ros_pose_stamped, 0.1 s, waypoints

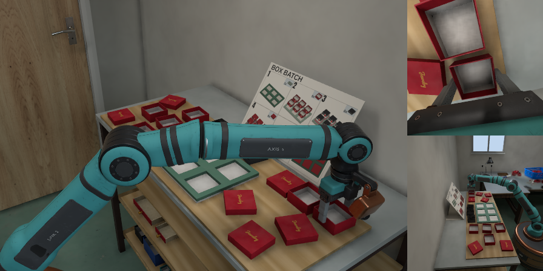R 976 -268 47, 0 0 -100, 99 15 0, 81. Camera 348 -932 780, 30 81 -50, 94 -34 0
pose: {position: {x: 0.9761, y: -0.2683, z: 0.0469}, orientation: {x: -0.653, y: -0.757, z: 0.000, w: 0.002}}
gripper: {position: 0.0815}

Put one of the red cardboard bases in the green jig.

pose: {position: {x: 0.9733, y: -0.2638, z: 0.0841}, orientation: {x: -0.651, y: -0.759, z: -0.002, w: 0.001}}
gripper: {position: 0.0800}
